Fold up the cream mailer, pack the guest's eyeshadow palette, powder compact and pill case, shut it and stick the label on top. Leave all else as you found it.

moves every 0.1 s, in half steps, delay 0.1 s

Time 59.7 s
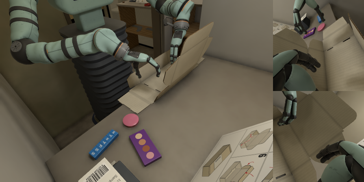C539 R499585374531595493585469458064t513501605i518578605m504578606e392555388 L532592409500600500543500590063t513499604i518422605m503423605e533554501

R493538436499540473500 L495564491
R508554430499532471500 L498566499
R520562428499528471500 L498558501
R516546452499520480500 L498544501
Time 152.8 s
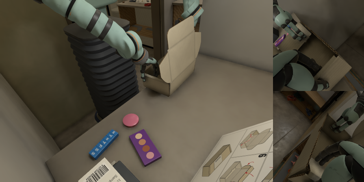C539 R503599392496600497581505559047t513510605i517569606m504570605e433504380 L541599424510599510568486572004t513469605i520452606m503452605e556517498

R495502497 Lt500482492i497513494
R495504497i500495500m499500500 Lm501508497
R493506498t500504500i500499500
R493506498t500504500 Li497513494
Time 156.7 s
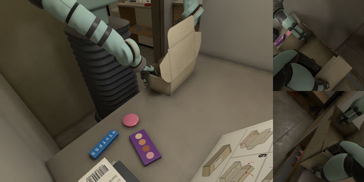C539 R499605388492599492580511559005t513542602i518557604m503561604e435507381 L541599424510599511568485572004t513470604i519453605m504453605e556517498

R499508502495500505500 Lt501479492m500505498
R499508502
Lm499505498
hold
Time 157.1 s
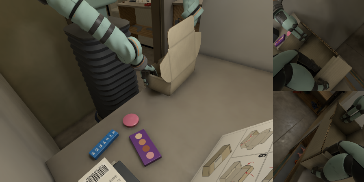C539 R499605388490599490580514558005t513541602i518557604m503561604e436506382 L541599424510599510568485572004t513470605i517453605m504452605e556517498

Rt503518491i499489497
R499506502t501508497i500495499m500498500
Rt500499500i500501500m500501500
R499504502498500501500 Lm501505498
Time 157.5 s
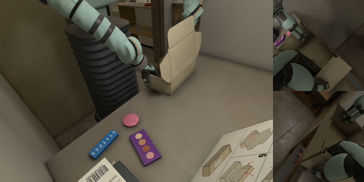C539 R499605388489599490580515558006t512540603i518557604m503561604e437506382 L541599424510599511568485572004t512470605i517453605m502452605e556517498

Rt500499499i500502500m500503500
R496496501t501499499i500503500m500503500
Rt501496499i500505500m500505500
R499496504505498497500t501481501i500513501m500510501
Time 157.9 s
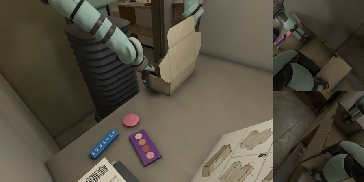C539 R499606388489599489580515558013t512537603i518561604m503564604e437506382 L541599424510599510568486572004t512469605i517452605m503452605e556517498

R502494506510498491500t501467500i500520500m500515501 Lm501506497
R501482502510500491500t501469500i500521499m500514501
R498470501508500492500t500483500i500509500m500512500
R499456502t499496500i500499500m500508500 Lm501506497
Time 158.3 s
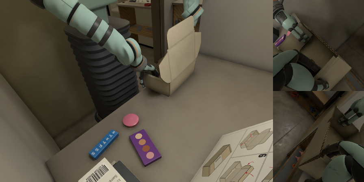C539 R500603389494600495580507559061t513507604i518581604m503580605e432507379 L541599424510599510568486572004t512469605i517452606m503452605e556517498

R499442502t499501501i500493501m500505500 Lt502480492i500512495
R500438500i500493501 L499496502
R499444498497498503500i500494500m500497500
R501458489481496513500m500494500 Lt501481492
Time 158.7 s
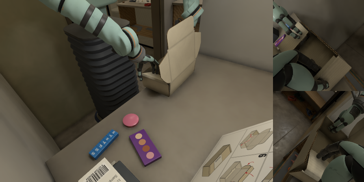C539 R500592389496600496580506560062t512506604i518576605m503586605e431496378 L541599424510599510568486572004t513469605i518452606m504452605e556517498

R503474481465492524500i500499500m500492500 Lm500507497
R504480476456490528500m500493500
R503482474454492529500m500494500
R503486481468496519500i500499500m500495500
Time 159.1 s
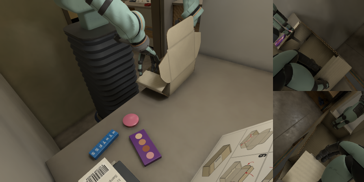C539 R501586384480593470573535559057t512507605i518574605m503578605e447482391 L541599424510599510568486572004t513469605i518452606m504452605e556517498

R500492494488498507500m500496500 Li499513494
Rm500496500
Li498513494
hold
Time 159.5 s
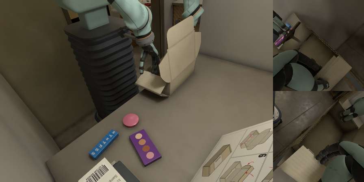C539 R501585382475589461570544556054t512507605i518573605m504573605e449481394 L541599424510599510568486572004t513469605i519452605m504452605e556517498

R498498501498500501500 Lt501481492
R498496501t500501500i500498500m500499500 Li499513495
R499486502501500498500t500502500 Lt501482493m499507497
R495476505507500494500t501511500i500492500m500496500e476492480
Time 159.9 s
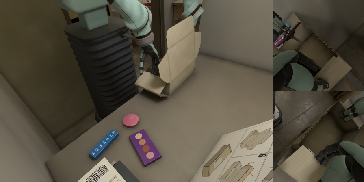C539 R501585381475588460570545556052t512507605i518572605m504571605e449480394 L541599424510599510568486572004t513469605i517452605m504452605e556517498

R493480506521502484500t501521497i499486499m500493499 Lm500508497
R489494507534504474500t500500499i500499500m500499500
R487506506541506468500t500494500
R489506505543506466500
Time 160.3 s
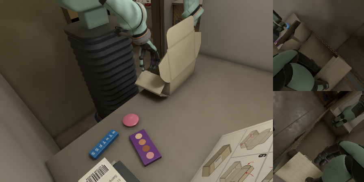C539 R500582384488597478576524561035t513518604i517564605m504567605e434486381 L541599424510599510568486572004t512469605i517452605m503452605e556516498

R489508505543506466500
R486508504542506464500
R478510496539504461500
R469516485534502458500
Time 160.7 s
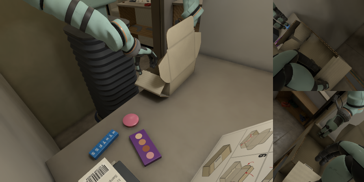C539 R499584385513599509579484559047t513510604i518569605m504569605e414507373 L541599424510599510568486572004t512469605i517452605m503452605e556516498

R461518477534500456500
R460518474534500456500 Lt502482493
R465524476530502457500
R473532483528502459500
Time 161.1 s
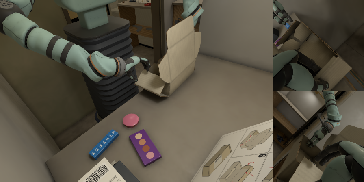C539 R492588381543585532568447550047t513510604i518569605m504569605e401529376 L540598424510599510568485572004t512469605i517452605m503452605e556516498

R483538490526502464500
R493540498521502470500
R502532508515500479500
R509520518510500489500e534534526
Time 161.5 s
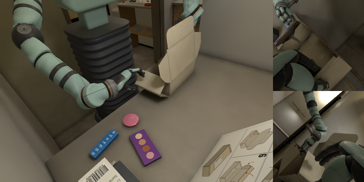C539 R490595379562565545552424538047t513510604i518569605m504569605e409543385 L541599424510599510568485572004t512469605i517452605m503452605e556516498

R512510522e516518512
R513502519
R513490517497500503500 Lm501507496
R513482517494500508500
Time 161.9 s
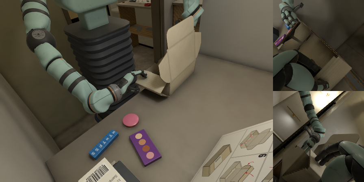C539 R493597383563562547550421536047t513510604i518569605m504569605e409545386 L541598424510599510568485572004t512470605i517452605m503452605e556517498

R513480519491502513500
R516482521488502516500
R518486522483500521500
R521490523480498526500 Lm501507497
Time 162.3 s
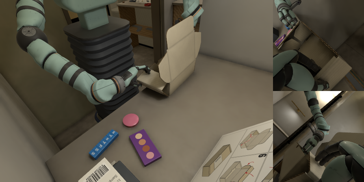C539 R497595386556572541558431542048t513509604i518569605m504569605e405539381 L541599424510599511568485572004t513470605i517453605m504452605e556517498

R518494522481498528500
R515496519479500529500t500501500
R515498517479500529500
R512500515479500529500
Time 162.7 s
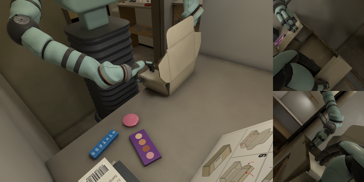C539 R500595390539588528571452552048t513509604i518569605m504570605e409528377 L541599424510599511568485572004t513470605i517453605m505452605e556517498

R512502513481500528500 Lm499507497
R509502512479500529500t500502500
R507502511479500530500
R504504507479500530500
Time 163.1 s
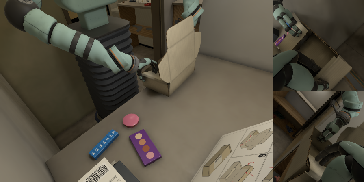C539 R502597392518597513579477557048t512509604i518569605m504570605e420515376 L541599424510599511568485572004t513470605i517453605m504452605e556517498

R504504507479500529500
R502502506479498529500t500502500
R499500504487500520500m500499500 Lt501482492
hold
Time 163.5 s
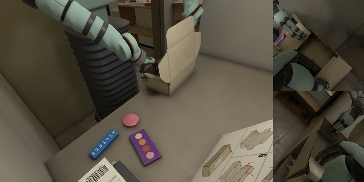C539 R503598393498600498581503559047t512510604i518569605m504570605e433504380 L541599424510599510568486572004t513470605i517453605m504452605e556517498

R498498501t501500500m500498501 Li500513495
hold
Lt502481493
Li498512495
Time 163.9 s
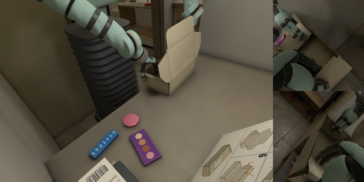C539 R503598392496600498581505559047t513510604i518569605m504570606e434503380 L541599424510599510568486572004t513470604i520453605m504453605e556517498

R498500501t500505500i500495500 Lt501481493
R496502499m500499499 Lm500506497
R493504498i500495500
R493506498t500499500i500495500 Lt500480492
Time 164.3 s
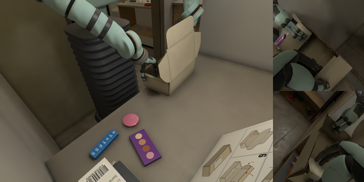C539 R502599392496600498581505559042t513513605i518566605m504570606e433504380 L541599424510599510568486572004t513470605i520453605m504453605e556517498

R493506498t500502500i500498500
R493506498t500506500i500496500m500497500 Li497512494
R495506497t500506499i500496499m500498500
R496504499498502501500t500506499i500495499m500497500
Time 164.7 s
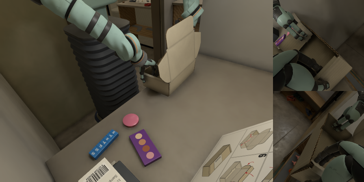C539 R501601391496600498581505558037t513516605i518564605m504568605e433506380 L541599424510599510568486572004t513470605i519453605m503453605e556517498

R494504500t500505499i500494499m500497500
R493504498m500497500 Li498512495
R493502498t500503500m500497500
R493502498t500502500i500496500 Li498512495
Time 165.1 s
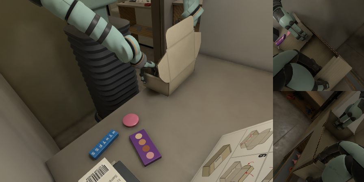C539 R501602391496600497582505558028t513522604i518560605m504565605e433507380 L541599424510599510568486572004t512470604i518453605m503452605e556517498

R495502497t500502500i500496500m500498500
R495502497t500502500i500495500m500498500 Lt501480493
R495502497t500504499i499495499m500497499
R495502497t500505499i499494499m500497500
